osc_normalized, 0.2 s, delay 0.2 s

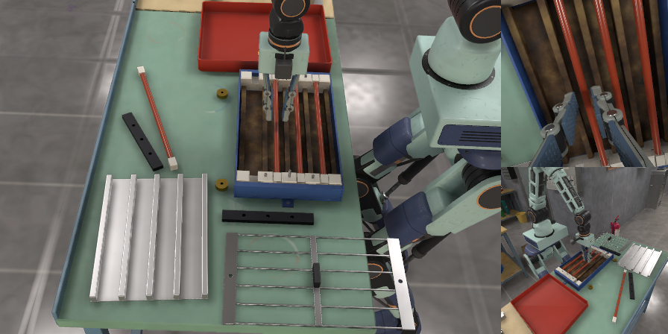R 402 52 72, 0 0 -100, -100 -1 0, 22. Base. Camera 476 982 941, -2 -66 -75, -100 -2 4

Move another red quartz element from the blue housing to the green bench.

[0.000, 0.000, -0.033, 0.000, 0.000, 0.000, 0.68, 0.000, 0.000, 0.000]
